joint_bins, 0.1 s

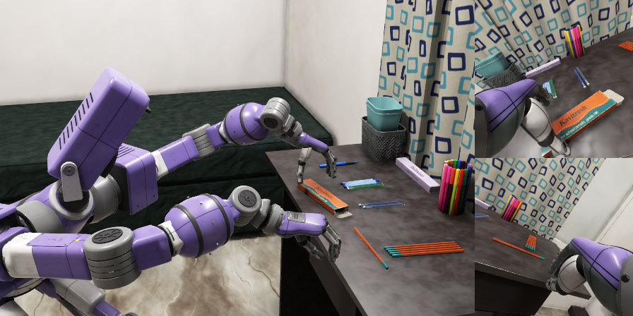R joints 147 -7 -90 65 -132 50 -114, 713 243 47, 39 27 -88, 79 39 47, 11, tips 15 34 124, 21 60 125, 4 60 125, -12 60 122. L joints 45 90 29 95 65 -88 54, 533 569 55, 16 -8 -98, -61 -79 -3, 85, tips 15 3 124, 21 -97 126, 4 -97 125, -12 -98 122. Torso joints 88. Camera 1115 -699 729, -51 76 -41, 83 55 -1

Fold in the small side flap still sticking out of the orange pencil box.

128 128 128 128 128 128 128 29 128 128 128 128 128 128 128 128 128 128 128 128 128 128 127 128 128 129 128 225 128 128 128 128 128 128 128 128 128 128 128 128 129
